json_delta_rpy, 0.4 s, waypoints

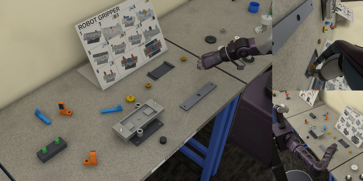R 463 -252 75, 70 -12 -70, 16 99 0, 3, tips 13 28 105, 13 49 106, 5 37 56, -8 34 50, -18 34 45. Base. Camera -176 746 1046, 52 -50 -70, -69 -72 0

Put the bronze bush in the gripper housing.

{"arm": {"position": {"x": -4.0, "y": 84.4, "z": 29.6}, "rotation": {"roll": 0.3, "pitch": 0.3, "yaw": 11.3}, "grip": 0.00, "thumb": {"thumb_x": 0.7, "thumb_y": 7.8, "thumb_z": -2.0}, "index": {"index_x": 1.0, "index_y": -7.1, "index_z": -2.1}, "middle": {"middle_x": -0.1, "middle_y": -0.2, "middle_z": 0.4}, "ring": {"ring_x": -0.1, "ring_y": -0.2, "ring_z": -0.1}, "little": {"little_x": 0.0, "little_y": 0.0, "little_z": 1.0}}}
